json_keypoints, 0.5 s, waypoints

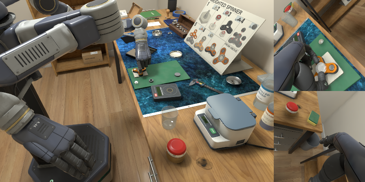R 267 -471 186, 0 0 -100, 94 -34 0, 96, tips 15 -12 123, 21 106 124, 4 106 125, -13 107 122, -28 104 102. L 491 103 28, 0 0 -100, 1 100 0, 12, tips 19 -28 107, 17 -65 108, 7 -45 63, -10 -42 57, -22 -42 51. Base. Camera 429 -732 594, 3 76 -65, 100 -9 -5
{"right": {"points": [267.7, -471.3, 306.3, 212.9, -451.1, 186.5, 321.8, -490.8, 186.1], "thumb": [15.0, -12.0, 123.1], "index": [21.1, 105.7, 124.2], "middle": [4.0, 106.3, 125.3], "ring": [-12.5, 106.7, 121.6], "little": [-28.2, 104.4, 102.2]}, "left": {"points": [490.9, 102.9, 147.6, 491.2, 119.3, 27.7, 490.7, 87.0, 27.6], "thumb": [18.6, -27.7, 106.7], "index": [17.4, -65.4, 107.7], "middle": [6.7, -44.7, 62.6], "ring": [-10.3, -41.7, 56.6], "little": [-21.8, -41.7, 51.4]}, "base": [0.0, 0.0, 0.000]}

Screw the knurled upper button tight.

{"right": {"points": [267.1, -470.9, 306.8, 212.4, -450.7, 187.0, 321.3, -490.4, 186.6]}, "left": {"points": [489.2, 103.9, 145.9, 489.7, 121.3, 26.0, 488.6, 87.1, 25.9], "thumb": [18.5, -25.7, 106.6], "index": [17.4, -67.0, 107.7], "middle": [6.7, -44.7, 62.5], "ring": [-10.0, -41.6, 56.0], "little": [-21.7, -41.6, 50.7]}, "base": [-0.1, 0.3, 0.000]}
